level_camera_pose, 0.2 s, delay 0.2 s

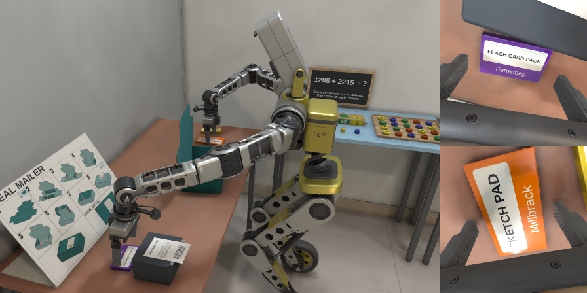R -44 780 1577, 0 100 0, 27 0 96, 96. L -280 755 789, -13 99 2, -16 0 -99, 110. Base. Camera 1565, 0 47 88, 100 0 0
R489695644500600500527500596096 L430689447487599502484500401110 B500500500

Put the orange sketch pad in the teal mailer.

R489698644500600500527500596096
